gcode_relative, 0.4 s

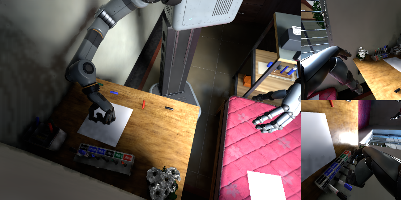R 397 -515 145, 59 -46 -66, 43 88 -22, 9, tips 18 29 107, 26 65 109, 6 44 75, -13 41 66. L 522 46 265, -21 -60 -77, -83 52 -18, 96, tips 17 13 122, 29 -106 123, 6 -107 125, -18 -107 121. Base. Camera 686 -356 754, -50 10 -86, 21 98 -1

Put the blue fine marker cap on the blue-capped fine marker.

T1 G91 G1 X-47.9 Y20.8 Z-19.5 A0.4 B12.4 C10.6 S9.4
